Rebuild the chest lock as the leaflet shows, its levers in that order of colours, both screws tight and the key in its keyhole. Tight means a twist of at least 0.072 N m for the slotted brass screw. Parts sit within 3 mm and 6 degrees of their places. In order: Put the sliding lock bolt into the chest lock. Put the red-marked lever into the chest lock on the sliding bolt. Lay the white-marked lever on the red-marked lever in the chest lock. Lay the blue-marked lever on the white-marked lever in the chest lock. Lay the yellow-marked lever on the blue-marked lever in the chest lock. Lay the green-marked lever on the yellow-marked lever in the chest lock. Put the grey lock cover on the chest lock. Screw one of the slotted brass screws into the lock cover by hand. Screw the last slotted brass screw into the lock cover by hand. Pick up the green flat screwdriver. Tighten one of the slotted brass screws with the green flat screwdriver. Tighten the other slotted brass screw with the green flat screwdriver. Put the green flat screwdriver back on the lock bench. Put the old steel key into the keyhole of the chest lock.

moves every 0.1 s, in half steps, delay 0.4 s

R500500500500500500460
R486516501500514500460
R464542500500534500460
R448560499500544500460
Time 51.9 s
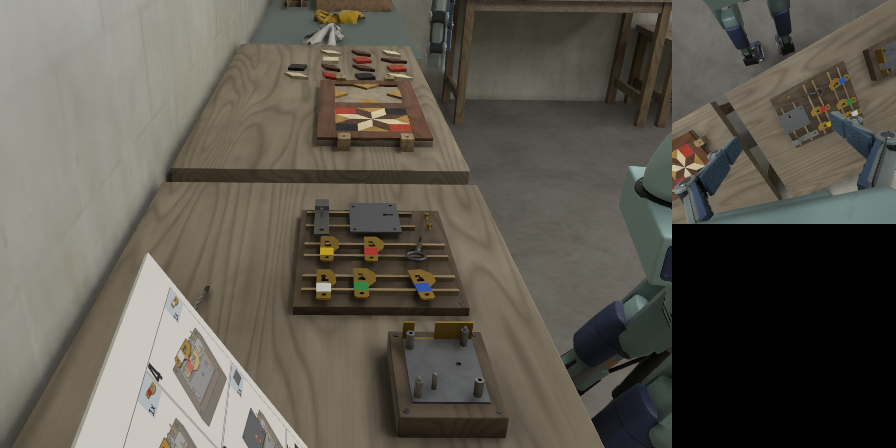C526 R541555501501600499479500402138e627477492

R444564497500548500460
R446562497500550502460
R446562499500550502460
R446560499500548502471
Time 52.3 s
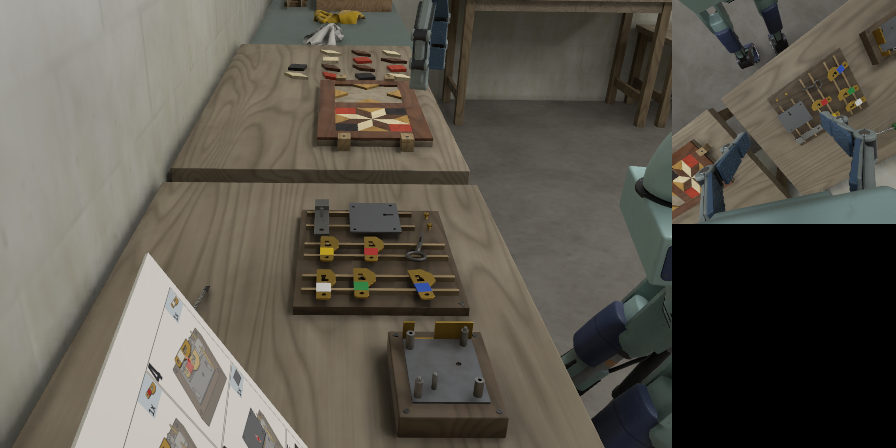C526 R536561501501600499463500407110e623477493

R446560499500548502500
R446562499500548502500
R446562497500548502500
R446562499500550502500
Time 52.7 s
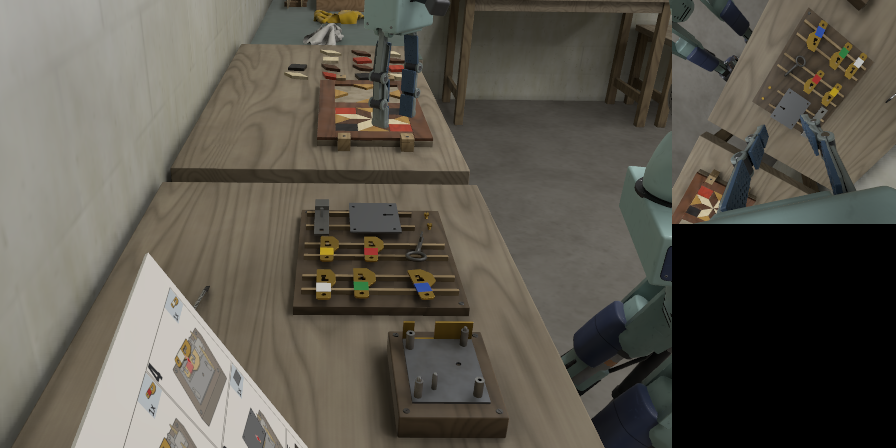C526 R524575500501600499431500427051e609481497

R446560499500548502500
R448562497500548502500
R448562499502548502500
R458560498502538502500
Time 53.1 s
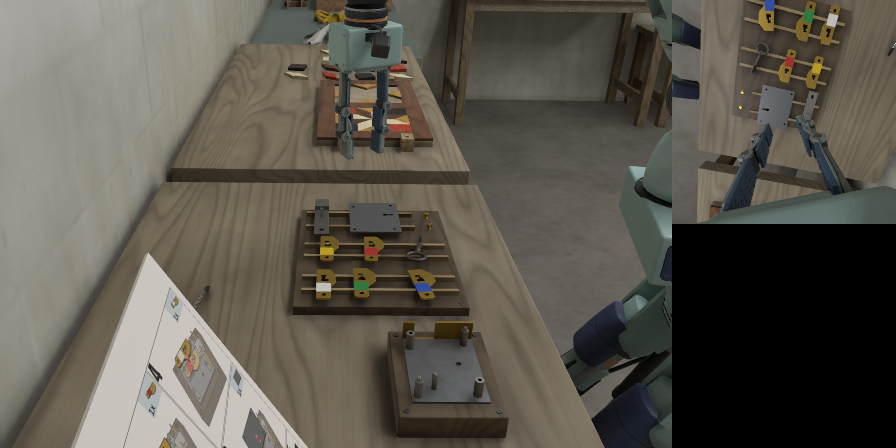C526 R512589500501600499410501457044e595488498

R474556497500522502500
R490538501500510502500
R498514500500504502500
hold
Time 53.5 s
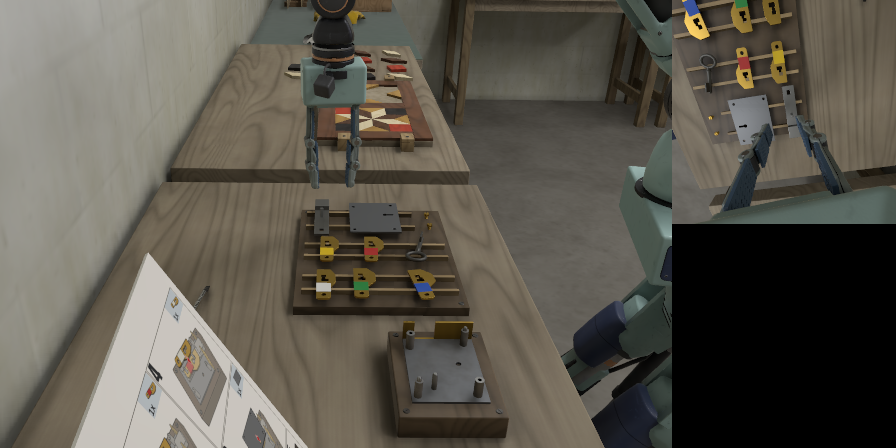C526 R500603500501600500400501492044e582497496

R500498500
R500500500500500500490
R500508500
R498520500
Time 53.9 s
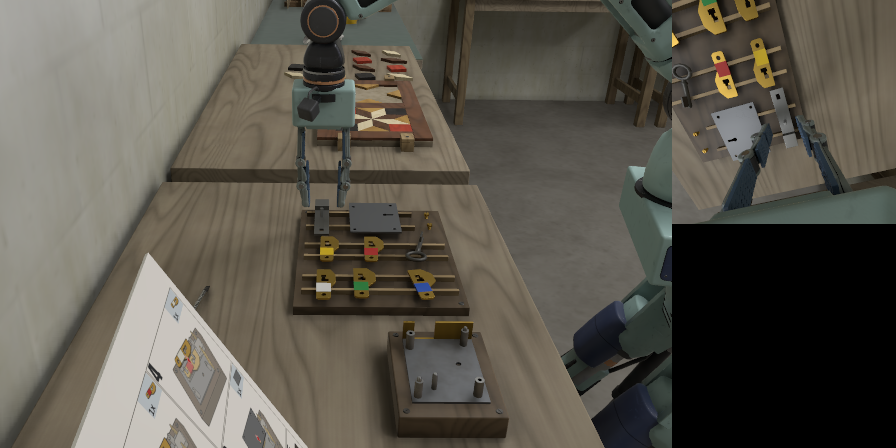C526 R498609499501600500400501500044e577502496

R496526502500498500500
R496522502
R500518500
R500514500
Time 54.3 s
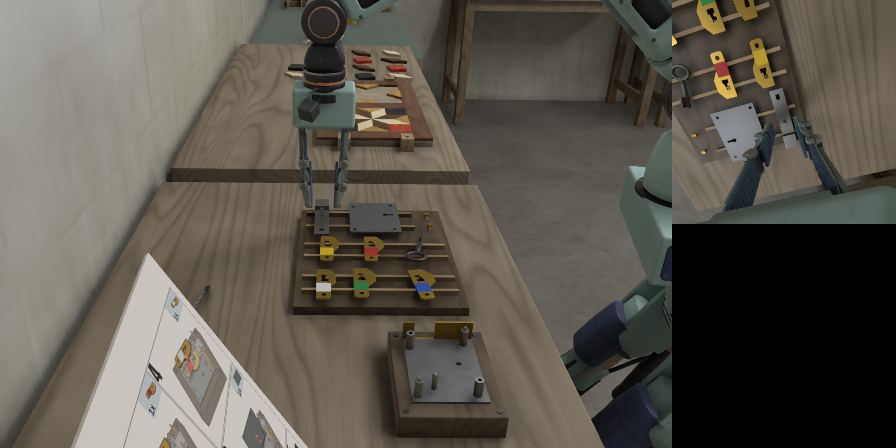C526 R498610499500600500400500500034e577502496

R500508500
hold
R500500500
R500500500500500502480
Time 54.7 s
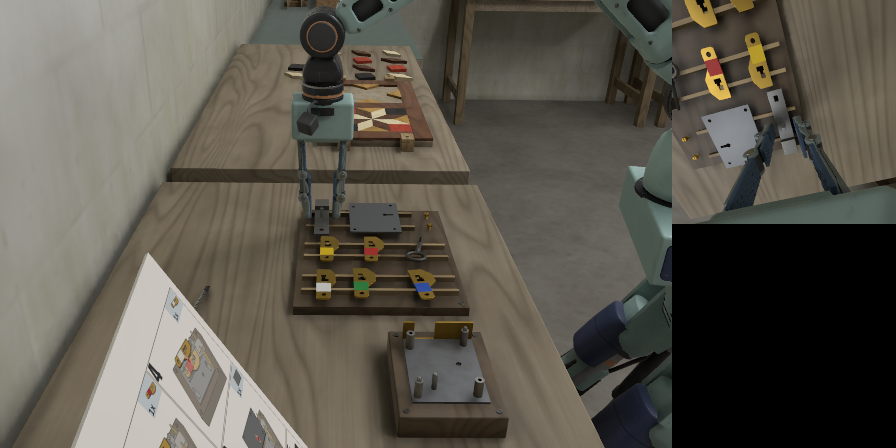C526 R497615500501600500400501499034e575504496

hold
hold
hold
R498506500498500498495
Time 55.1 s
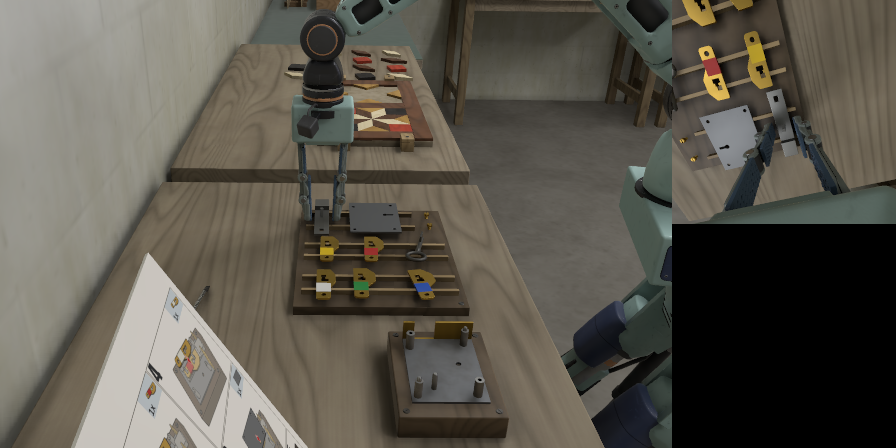C526 R497616500500600500400500499034e574504496

hold
R500502500500500500500
hold
hold
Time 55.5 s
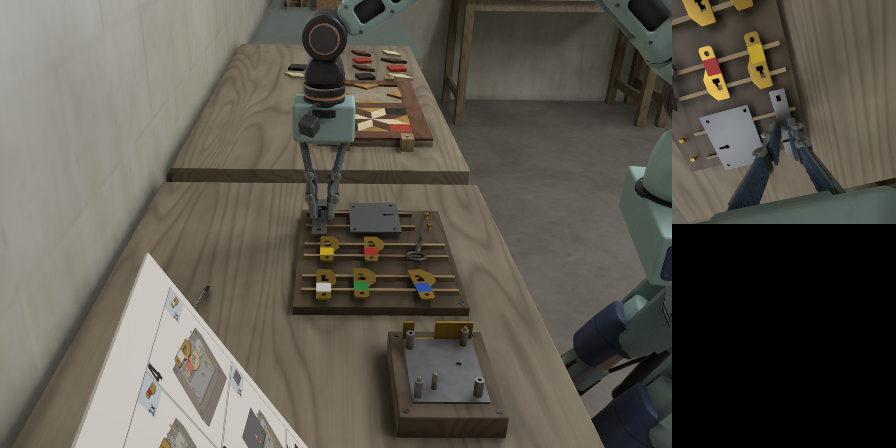C526 R497616500500600500400500499013e575504496

R500498500
R500494500500500500524
R498494500
R496496500500502500500
R496500500
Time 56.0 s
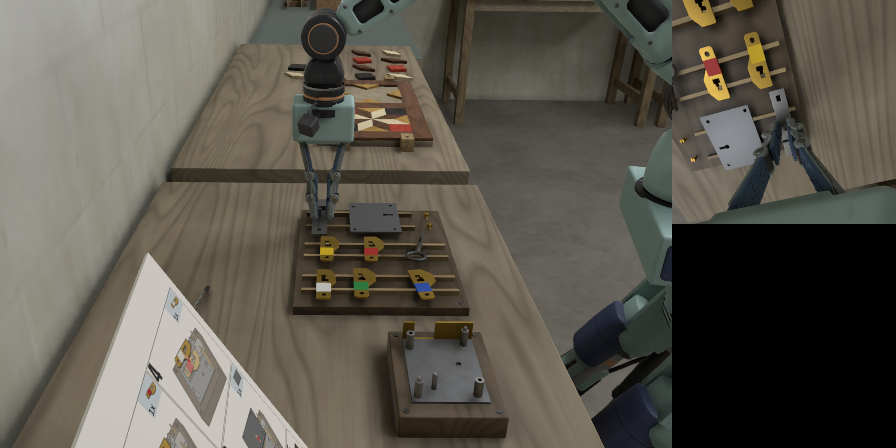C526 R497616500500600500400500499013e575504496

R496502500
R498504500
R500506500
R500508500
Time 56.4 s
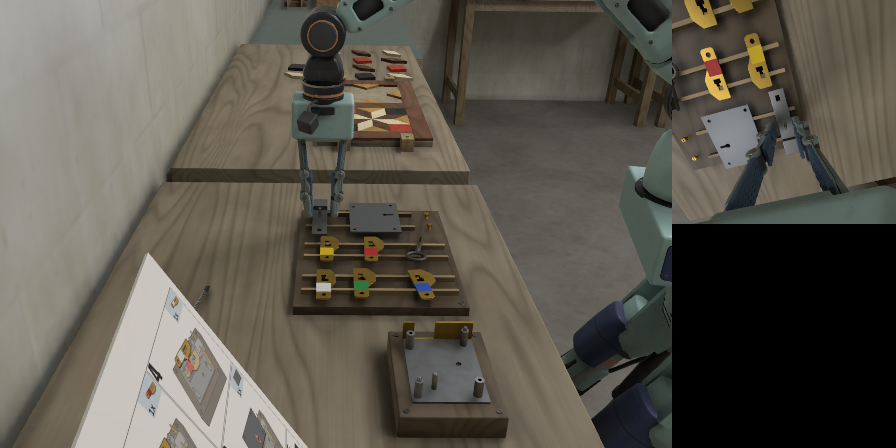C526 R497615500500600500400500500035e575504496

R500508500
R500504500500500500497
hold
R500500500500500500478
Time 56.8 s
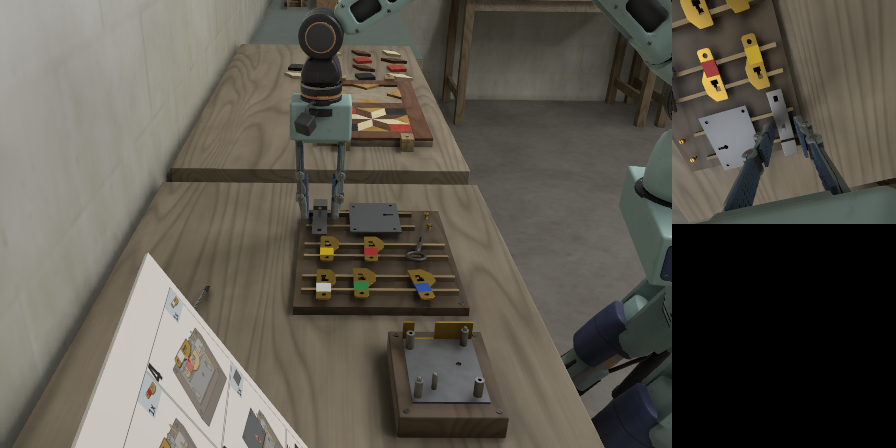C526 R496615500500600500400500500037e574504496

hold
hold
hold
hold
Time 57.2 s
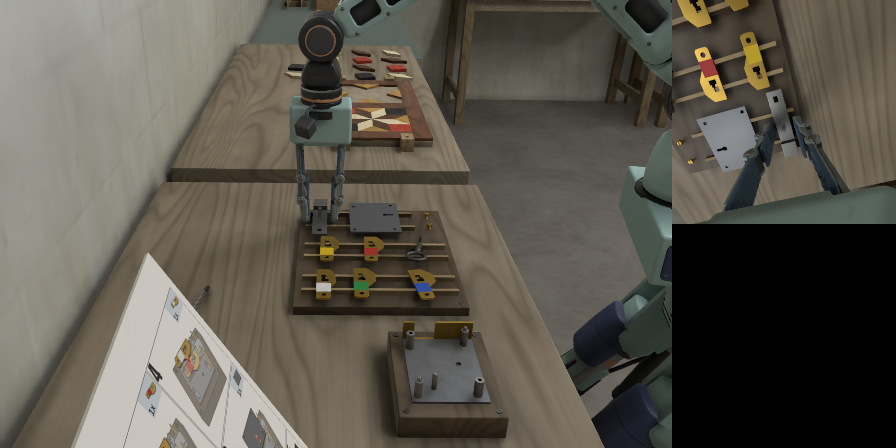C526 R496616500500600500400500500034e574505496

hold
R500486500
R500470498
R505450486
R512438467
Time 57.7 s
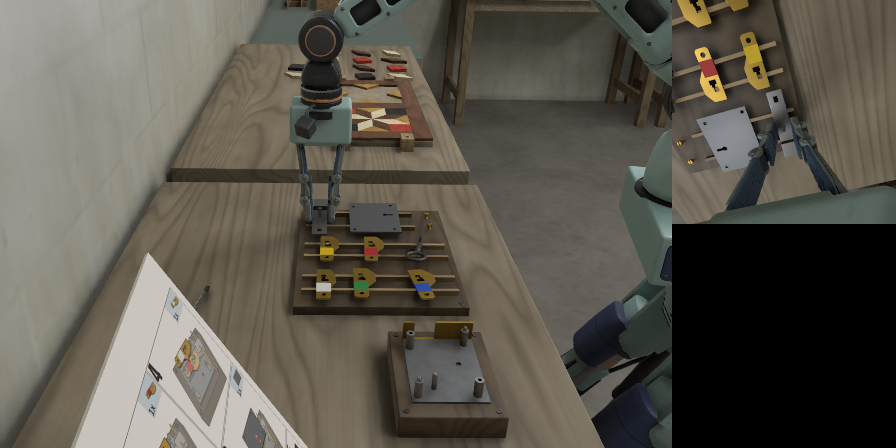C526 R496616500500600500400500500024e574505496

R523456439
R529482412
R532494398
R534494400e522482467
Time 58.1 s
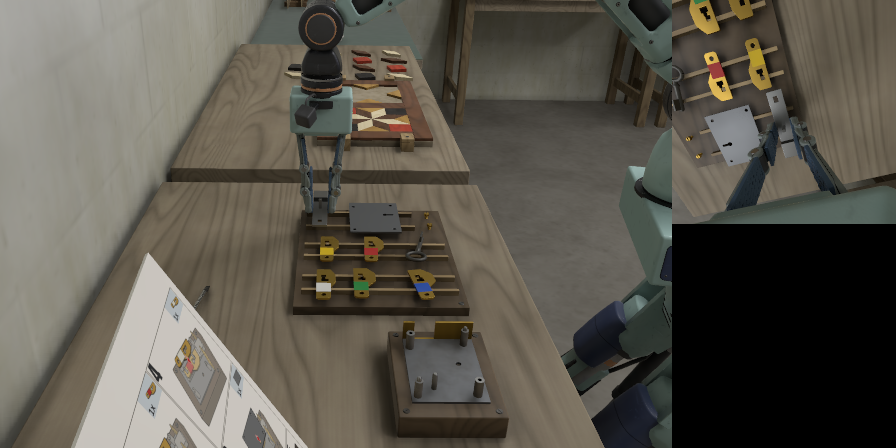C526 R497610498500600499400500500024e576502495

R536496400e520486469
R534496398e518488465
R534496396e516492463
R534494398
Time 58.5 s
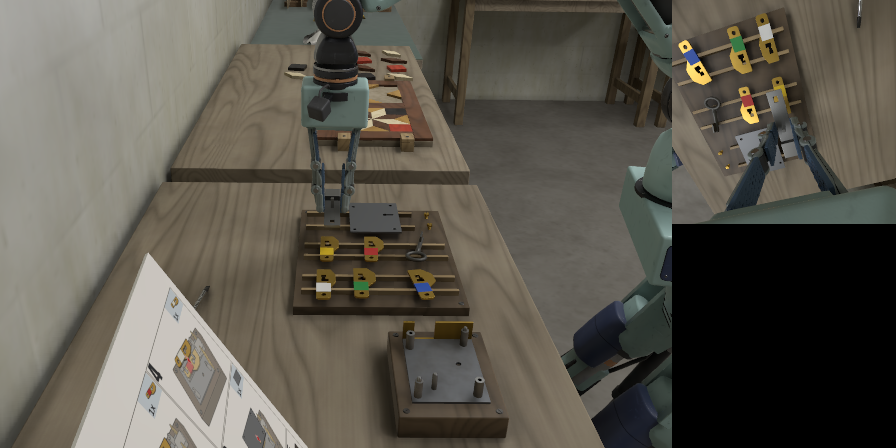C526 R503604481500600500400500500024e582497488

R536496400
R534496400
R534496398
R534496398
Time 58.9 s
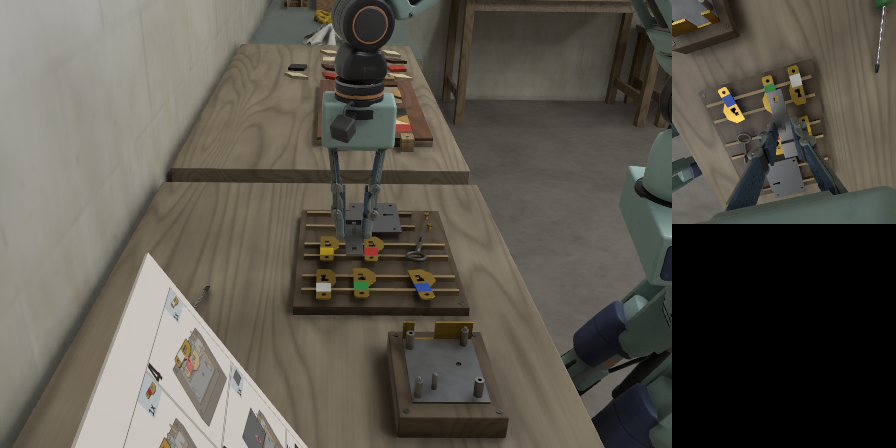C526 R510603459500600500400500500024e586494480

R534496400498500500500
R534496400
R534496400
R533498404
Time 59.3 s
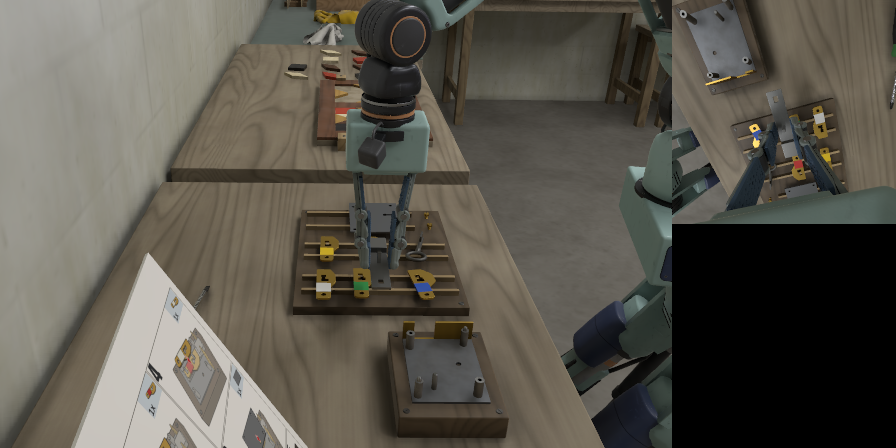C526 R518603437500600500400500500024e589494471

R526512424498498500500
R517524453
R507518480
hold
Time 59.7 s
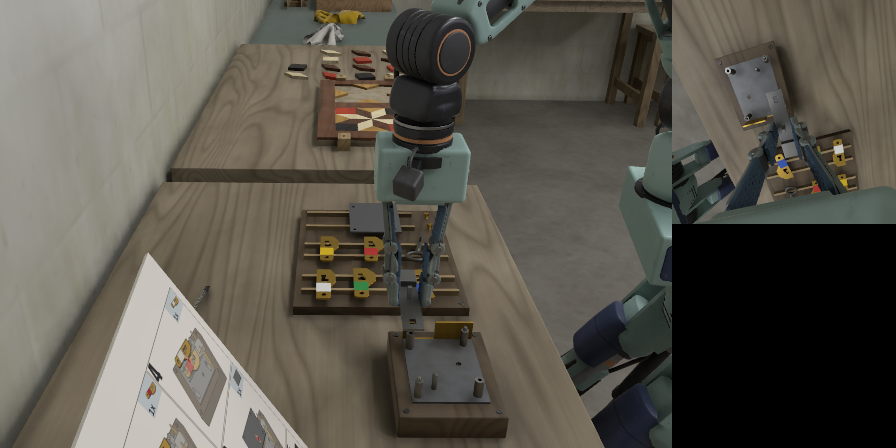C526 R526602415500600500400500500024e590496462

hold
hold
R502506506503500510500
R505512510503500518500
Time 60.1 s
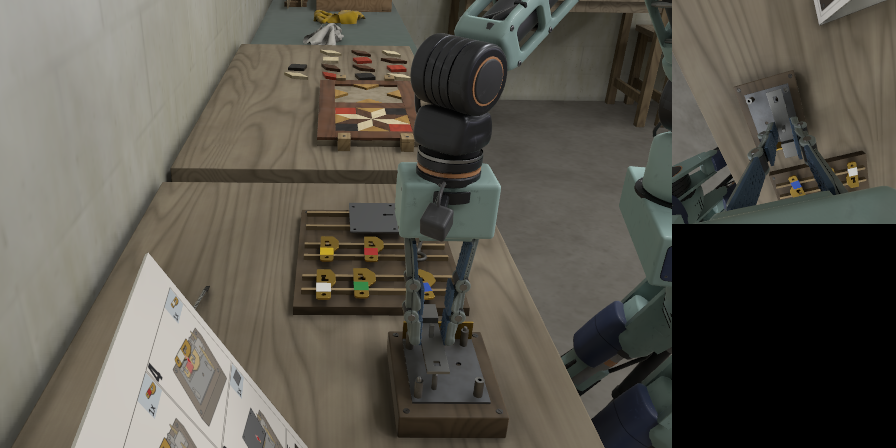C526 R530605403500600500400500500024e590499456

R504510508
R500506504502500504500
R498506500
R502504500
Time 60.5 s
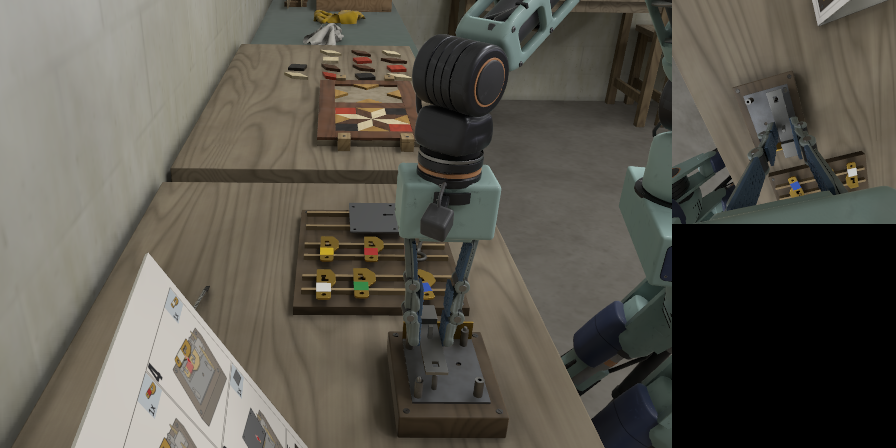C526 R530606403497600500400497500024e591498456

hold
R502500500500500498500
R500502500500500494500
R500504500500500492500
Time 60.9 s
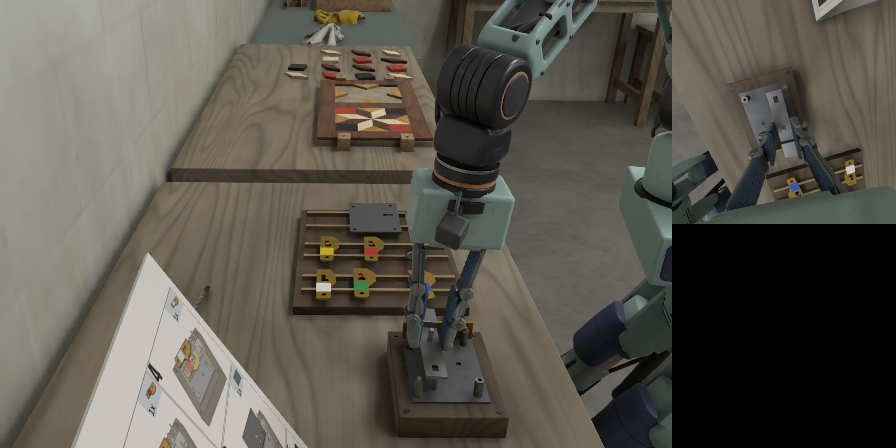C526 R530608404492600501400492499024e594496455

R498506500500500492500
R498508500500500492500
R498504500500500494500
R500500500
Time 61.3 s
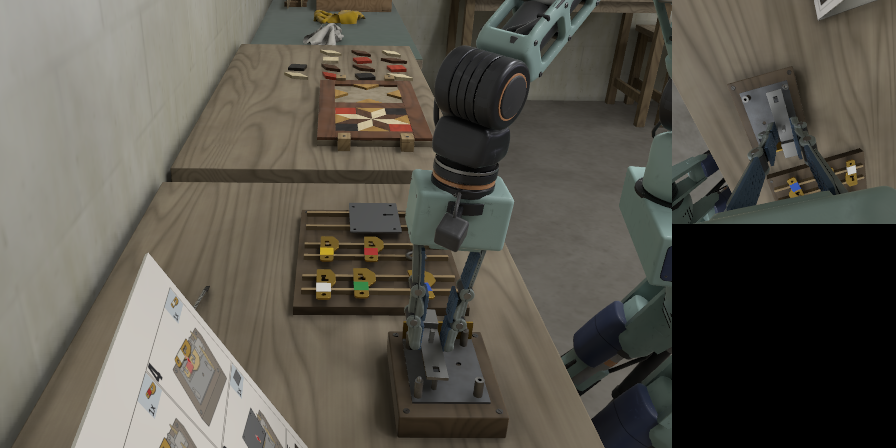C526 R530608404494600501400494499024e593497455

hold
hold
R500512500
R500522500500500498500
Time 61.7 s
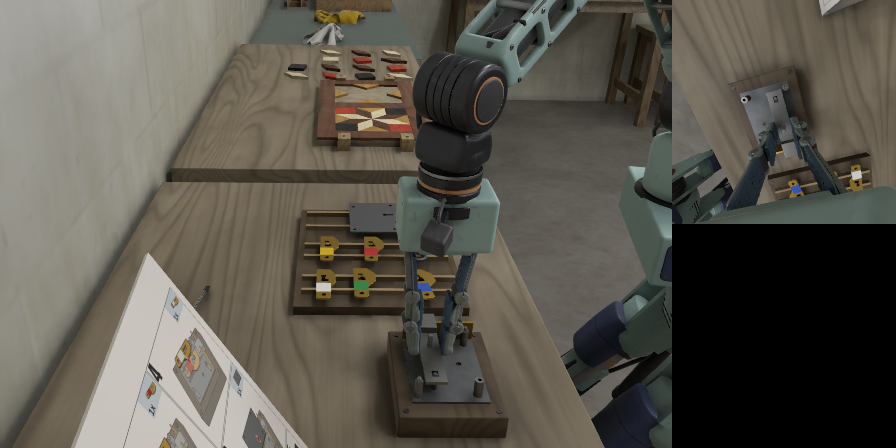C526 R530610404499600501400499499024e589499455

R500522500
R500512500
hold
R500502502500500500512
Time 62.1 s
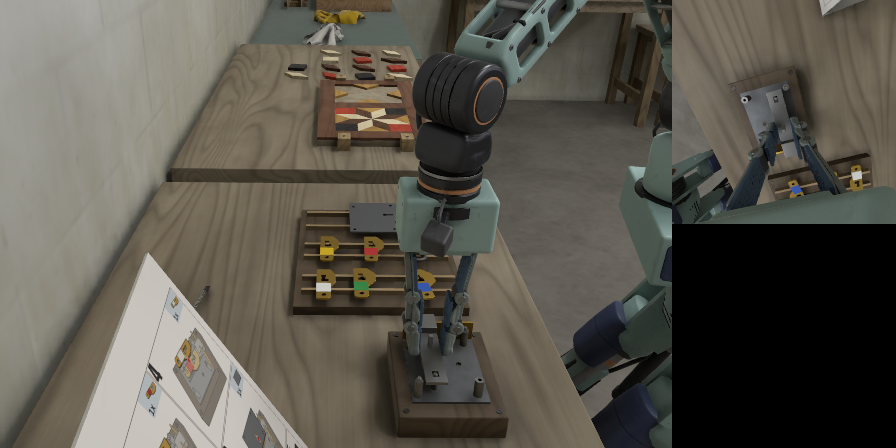C526 R530611404499600501400499499024e589500455

hold
hold
hold
hold
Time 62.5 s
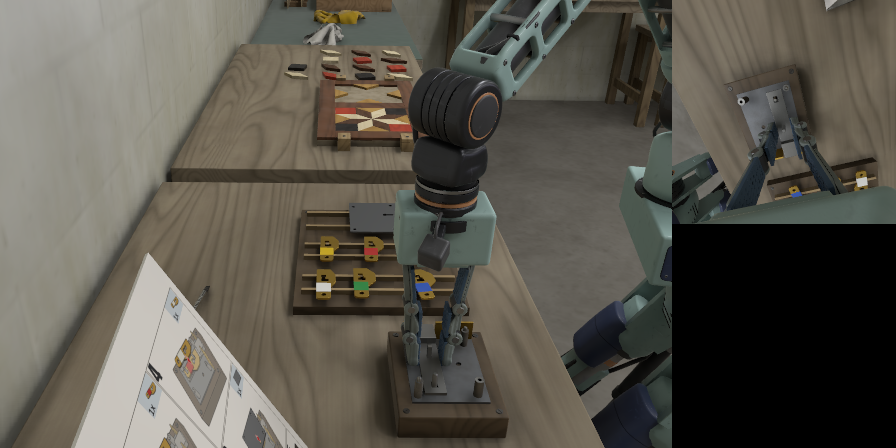C526 R530613404500600501400500499024e588501454

hold
R500490500
R500472502502500500512
R499450512
R496442528
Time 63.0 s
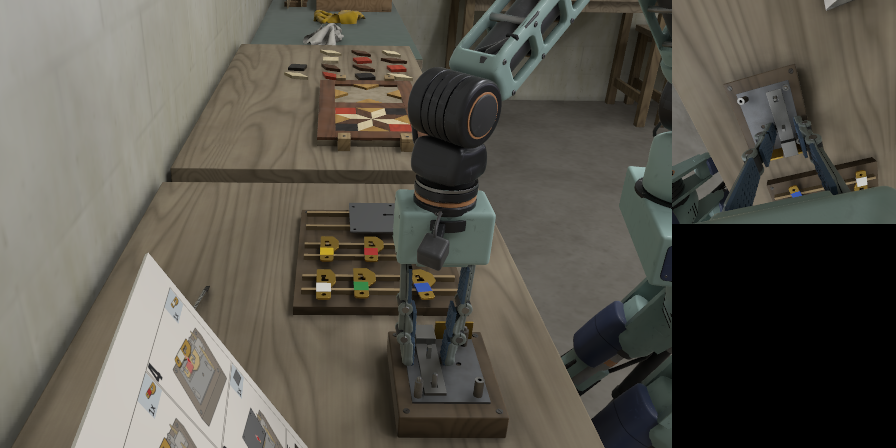C526 R530613405500600500400500499035e588501455

R489462561
R485490587500502500500e505476550
R483504597
R482506601
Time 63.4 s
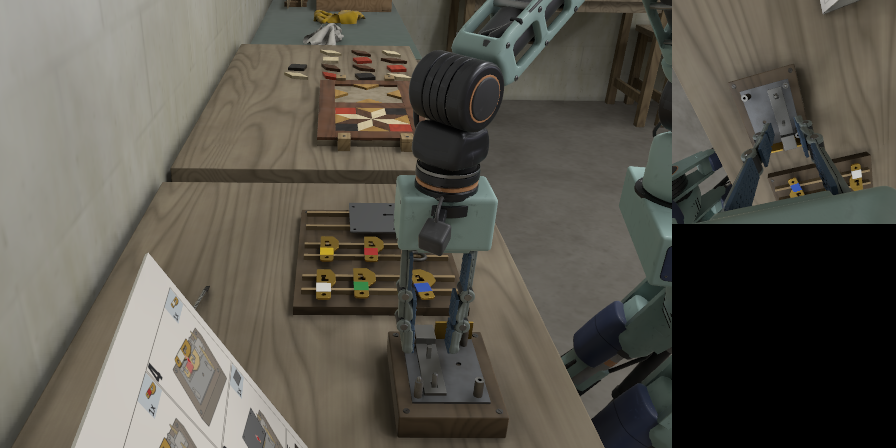C526 R530608406500600501400500499042e590499456

R482506601
R482506601500502500500
R484506601
R484506601
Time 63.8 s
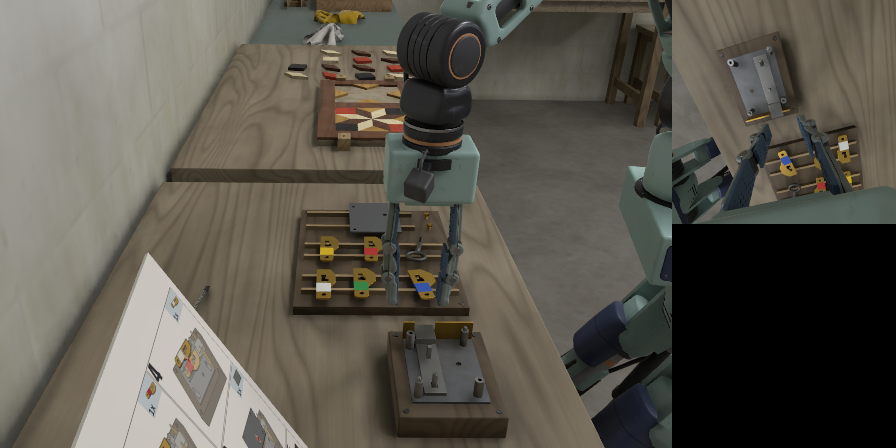C526 R527603422500600501400500500048e592493466

R484506599
R484506601500502500500
R483506597
R483510593
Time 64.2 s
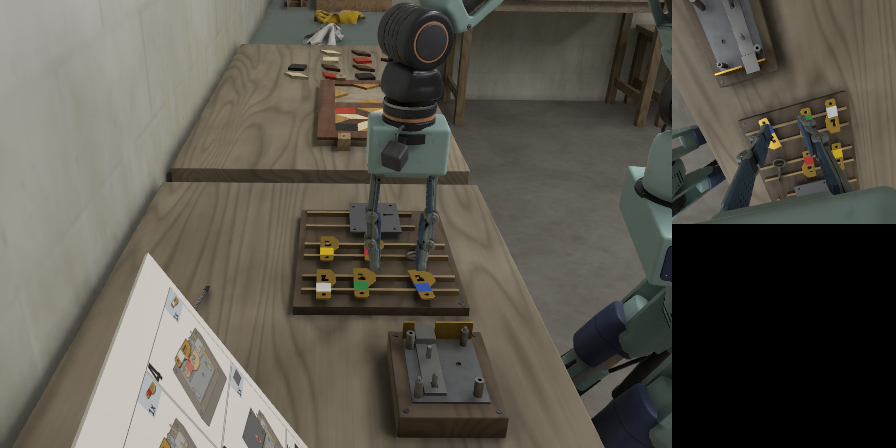C526 R523605445500600500400500501048e593490475

R488522569
R494532540
R497524514
R500508504
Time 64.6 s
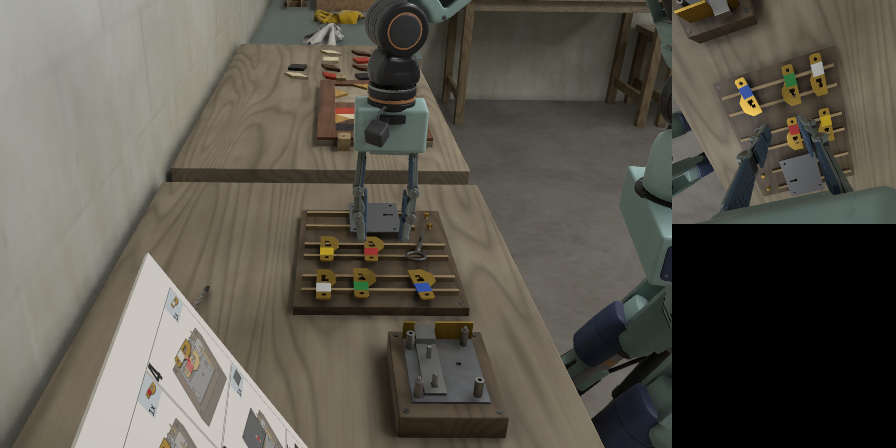C526 R520606466500600500400500502048e593489483

hold
R500498500500502500500
R498502500500502500492
R500514500
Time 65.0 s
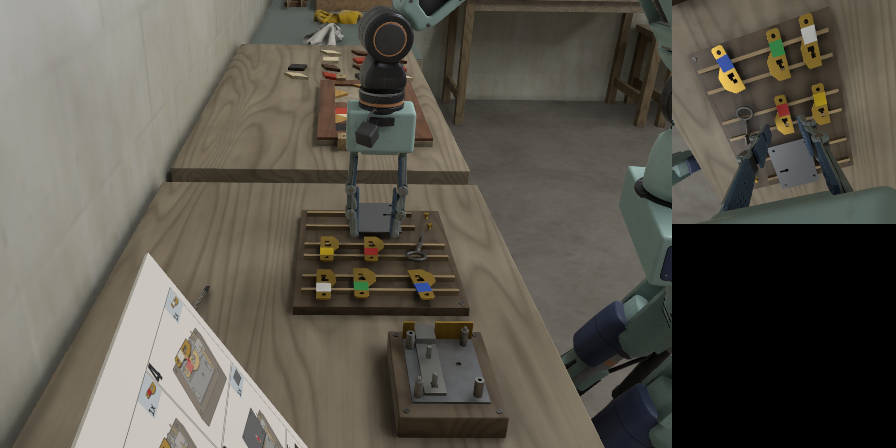C526 R518611477500600500400500502048e590491486

R502526500
R500526500
R500518500
hold
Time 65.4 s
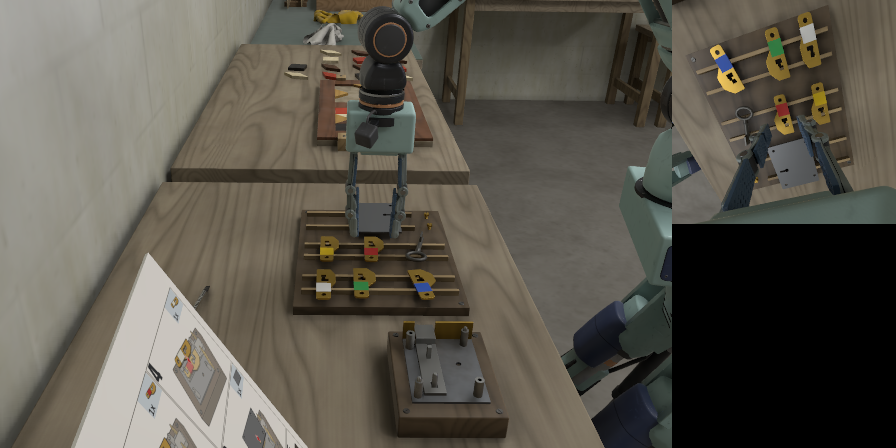C526 R518611477500600500400500503047e590491486

R500502500
R500502500500500500480
hold
hold
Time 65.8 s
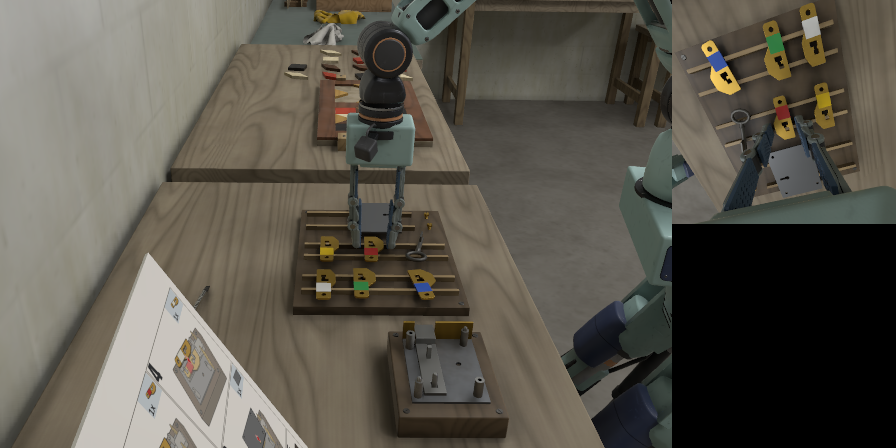C526 R518616477500600500400500503040e587493486

hold
hold
hold
R500488500
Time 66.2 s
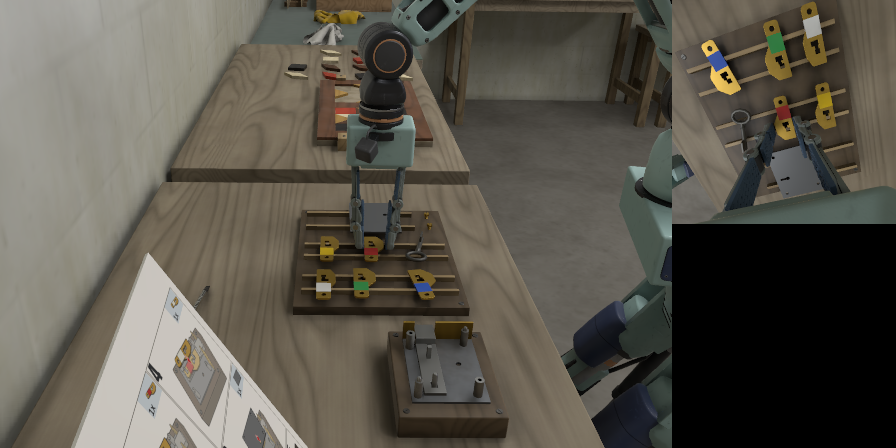C526 R518616477500600500400500503030e587493486

R500472498
R503450486
R504440470
R511454439
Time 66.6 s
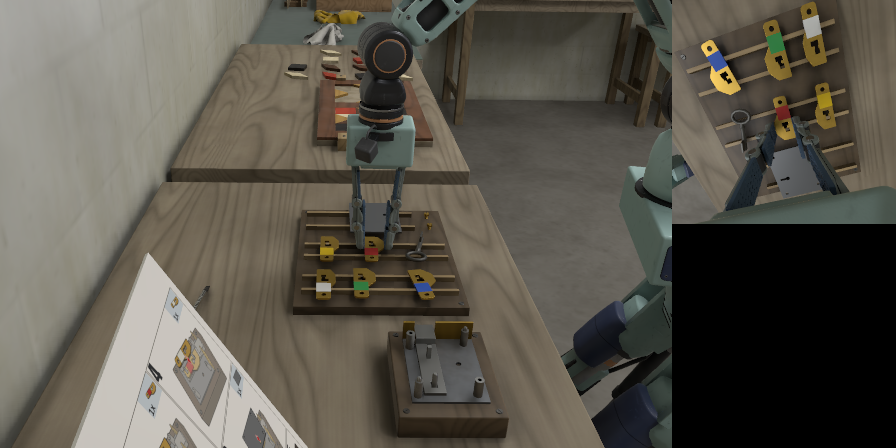C526 R518616477500600500400500503029e587493486

R515480413
R516496399
R518498397500498500500
R518496397e498506470
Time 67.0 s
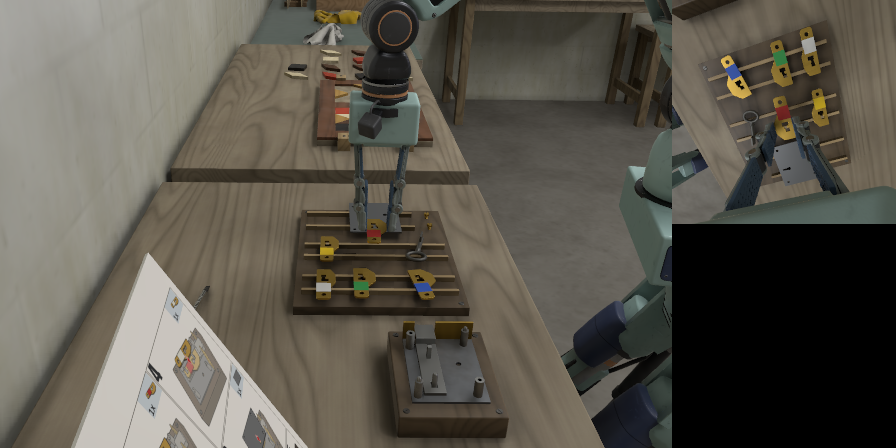C526 R519605472499600500400499503029e592489485

R518496397498498500500
R518496397
R518496399498498500500
R518496397
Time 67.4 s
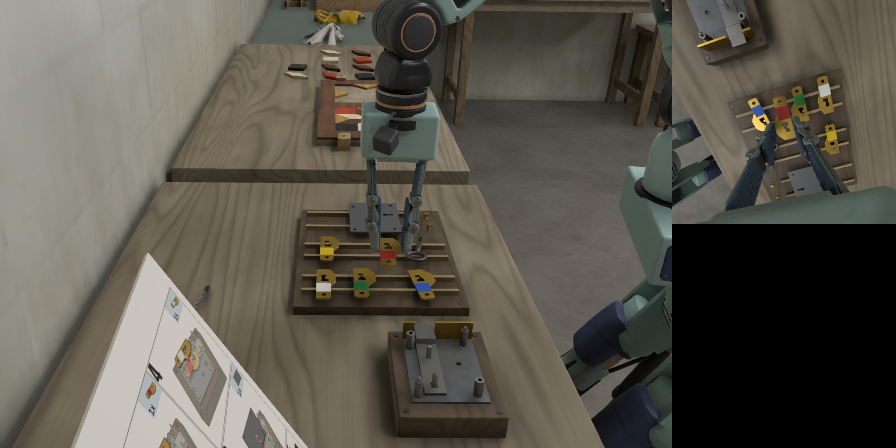C526 R523604450500600501400500502029e594489477

R518498399
R518498399498498500500
R517500405
R512512429
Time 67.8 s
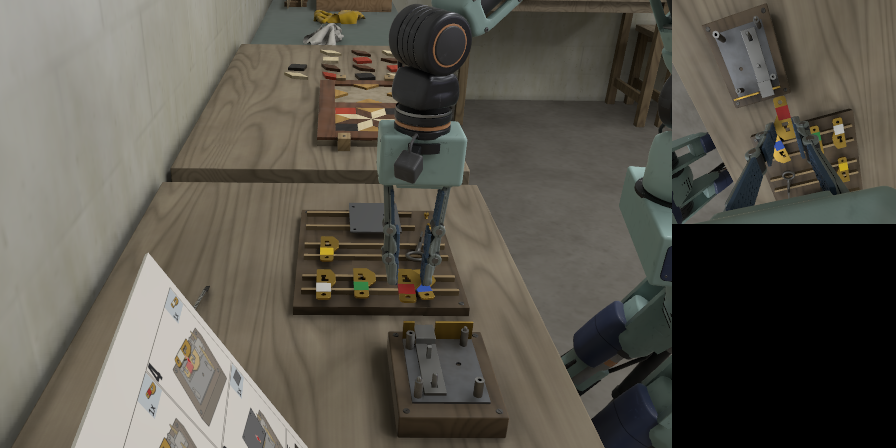C526 R527603428500600500400500501029e593491469

R507524454
R503518480
R502506496
R500500502
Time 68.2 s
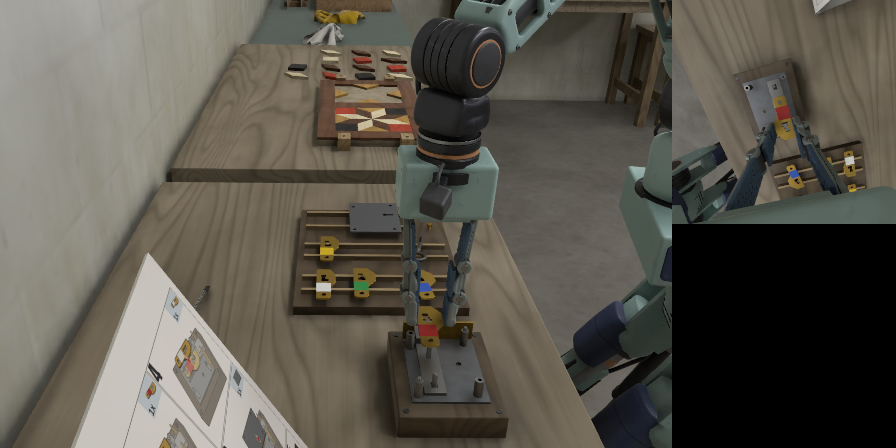C526 R531603406500600500400500500029e592496459

hold
hold
hold
R500504500502500500500
